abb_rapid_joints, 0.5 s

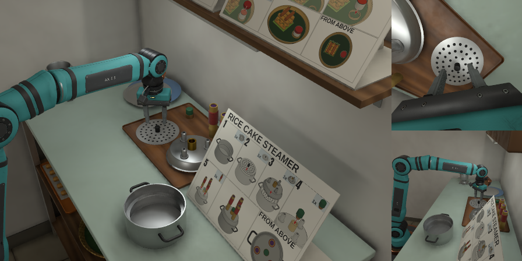R joints -4 11 89 0 80 -36, 772 51 65, 0 -1 -100, -65 76 -1, 50. Camera -17 -1008 968, 55 59 -59, 73 -68 -1
MoveAbsJ [-4.2,11.4,88.7,-0.5,79.8,-35.9], vmax, fine, tool0;
g_MoveTo 50.3;

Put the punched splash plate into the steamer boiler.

MoveAbsJ [-4.7,12.1,88.6,-0.2,78.9,-35.5], vmax, fine, tool0;
